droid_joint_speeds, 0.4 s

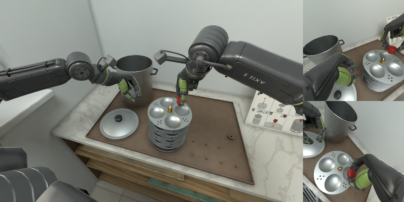R joints 97 9 -78 91 -106 91 -120, 463 73 1126, -17 -7 -98, 92 35 -18, 25, tips 15 27 124, 24 67 125, 6 66 125, -10 43 56, -22 42 51. L joints 121 83 -115 124 90 -48 52, 432 252 1098, -1 -49 -87, -100 1 0, 12, tips 15 -33 125, 24 -60 125, 6 -60 125, -10 -40 66, -22 -39 59. Torso joints 465. Base. Camera 99 36 1440, 67 29 -68, 40 -92 0

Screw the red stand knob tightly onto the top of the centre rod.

[0.00, -0.03, -0.01, -0.01, -0.01, 0.00, 0.02, 0.89, 0.000, 0.000, 0.000, 0.000, 0.000, 0.000, 0.000, 0.000, 0.000, 0.000, 0.000, 0.000, 0.000, 0.000, 0.000, 0.00, 0.00, 0.00, 0.00, 0.00, 0.00, 0.00, 0.87, 0.000, 0.000, 0.000, 0.000, 0.000, 0.000, 0.000, 0.000, 0.000, 0.000, 0.000, 0.000, 0.000, 0.000, 0.000, 0.000, 0.000, 0.000, 0.000]
